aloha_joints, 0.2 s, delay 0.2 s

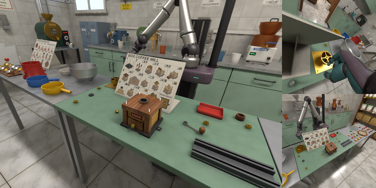R joints 110 26 30 118 48 18 -90, 196 -413 145, 1 0 -100, 78 -63 0, 11, tips 15 28 125, 15 65 125, 6 44 74, -10 41 66, -21 39 60. Torso joints 667. Base. Camera 1020 174 419, -78 -44 -45, -51 86 4
[1.920, 0.450, 0.531, 2.068, 0.845, 0.314, -1.571, 0.11, 0.015, 0.028, 0.125, 0.015, 0.065, 0.125, 0.006, 0.044, 0.074, -0.010, 0.041, 0.066, -0.021, 0.039, 0.060, 0.667, 0.000, 0.000, 0.000]

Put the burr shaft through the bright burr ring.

[1.905, 0.251, 0.452, 2.369, 1.348, 0.356, -2.064, 0.12, 0.016, 0.028, 0.125, 0.015, 0.066, 0.126, 0.006, 0.044, 0.073, -0.010, 0.040, 0.066, -0.021, 0.039, 0.060, 0.667, 0.000, 0.000, 0.000]
